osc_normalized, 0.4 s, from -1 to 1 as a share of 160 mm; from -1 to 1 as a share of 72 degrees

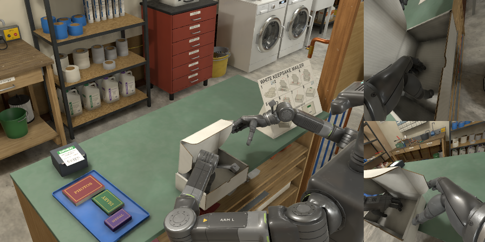R 523 -141 1005, 0 80 -60, 100 0 0, 96, tips 15 -12 123, 21 105 124, 4 106 125, -13 107 122, -28 103 103. L 486 72 881, -2 8 -100, -64 77 7, 66, tips 15 -6 124, 21 -86 126, 4 -88 125, -13 -88 121, -27 -88 109. Base. Camera -196 867 1869, 61 -58 -54, -68 -73 1

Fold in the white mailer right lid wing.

[-0.255, 0.140, -0.002, 0.069, 0.001, 0.000, -1.00, 0.000, 0.000, 0.000, 0.003, 0.006, 0.000, 0.000, 0.000, 0.000, 0.000, 0.000, 0.000, 0.000, 0.000, 0.000, -0.002, -0.001, 0.001, 0.000, 0.000, 0.000, -0.49, 0.000, 0.000, 0.000, -0.001, -0.015, -0.004, 0.000, 0.000, 0.000, 0.000, 0.000, 0.000, 0.000, 0.000, 0.000, 0.000, 0.000, 0.000]
